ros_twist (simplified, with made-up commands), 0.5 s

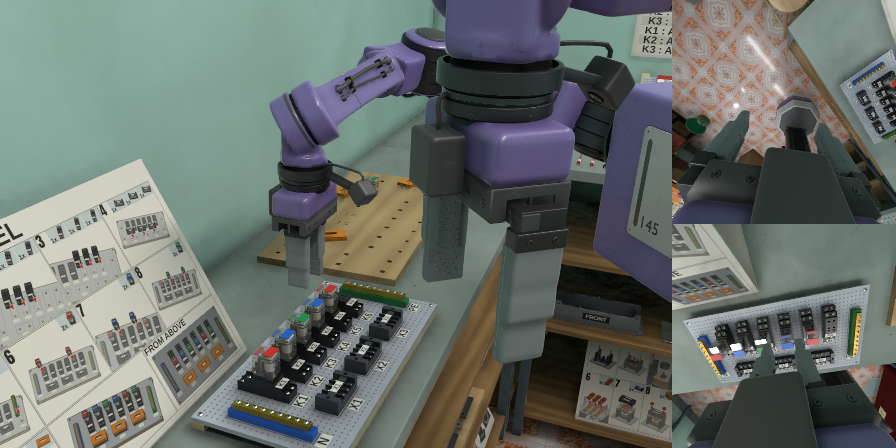R 542 -208 126, 1 0 -100, -65 -76 -1, 31. L 542 250 330, 0 0 -100, 0 -100 0, 94. Camera 743 604 549, -26 -88 -39, -96 29 1

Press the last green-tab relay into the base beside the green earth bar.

right_twist: {linear: {x: -0.112, y: -0.214, z: -0.007}, angular: {x: 0.00, y: 0.01, z: 0.03}}
right_gripper: {position: 0.031}
left_twist: {linear: {x: 0.000, y: 0.000, z: 0.000}, angular: {x: 0.00, y: 0.00, z: 0.00}}
left_gripper: {position: 0.094}
